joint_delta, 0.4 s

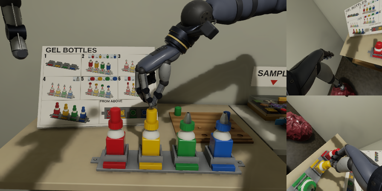R joints 116 41 -115 110 98 -41 14, 515 -75 173, 0 0 -100, 59 80 0, 0, tips 16 44 123, 24 51 125, 6 49 124, -10 43 56, -22 41 51. L joints 100 53 -66 111 76 -97 53, 523 227 323, 0 0 -100, -100 0 0, 96, tips 15 12 123, 21 -106 124, 4 -106 125, -13 -107 122, -28 -104 102. Torso joints 586. Base. Camera 201 323 351, 62 -72 -31, -75 -66 2

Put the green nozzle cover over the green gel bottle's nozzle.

R497517506492516491468500t501512495i498496498m500496498r500500500l500500500 L500499500500499500501500 B500500500
